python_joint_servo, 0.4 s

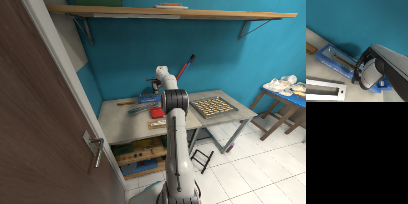R joints 21 38 61 -5 52 -27, 814 -244 897, 0 0 -100, 98 -20 0, 3, tips 24 47 155, 26 79 157, 10 64 89, -14 60 80, -31 59 72. Torso joints 341. Camera 23 121 1423, 74 -32 -59, -40 -92 0
arm.servo_j([0.369, 0.669, 1.057, -0.096, 0.911, -0.477])
arm.gripper.move(0.003)
arm.move_thumb(0.024, 0.047, 0.155)
arm.move_index(0.026, 0.079, 0.157)
arm.move_middle(0.010, 0.064, 0.089)
arm.move_ring(-0.014, 0.060, 0.080)
arm.move_little(-0.031, 0.059, 0.072)
torso.move(0.341)

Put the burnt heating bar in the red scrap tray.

arm.servo_j([0.456, 0.417, 1.502, 0.110, 0.713, -0.639])
arm.gripper.move(0.000)
arm.move_thumb(0.025, 0.059, 0.149)
arm.move_index(0.028, 0.067, 0.150)
arm.move_ring(-0.014, 0.060, 0.079)
arm.move_little(-0.030, 0.059, 0.072)
